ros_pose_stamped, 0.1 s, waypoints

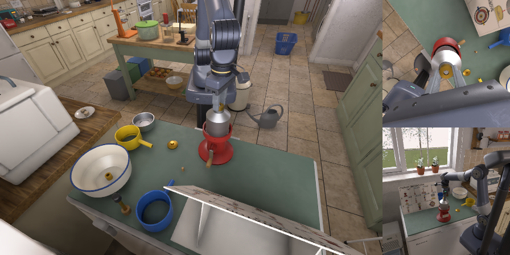R 484 76 271, 0 0 -100, 86 -52 0, 31. Base. Camera 991 58 645, -71 -12 -69, -12 99 -5
pose: {position: {x: 0.4836, y: 0.0758, z: 0.2705}, orientation: {x: 0.870, y: 0.492, z: -0.002, w: 0.001}}
gripper: {position: 0.0308}
base: {forward: 0.0000, left: 0.0000, turn_left: 0.000}

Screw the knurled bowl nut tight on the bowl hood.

pose: {position: {x: 0.4838, y: 0.0756, z: 0.2708}, orientation: {x: 0.871, y: 0.491, z: -0.001, w: 0.001}}
gripper: {position: 0.0478}
base: {forward: 0.0002, left: -0.0001, turn_left: 0.000}
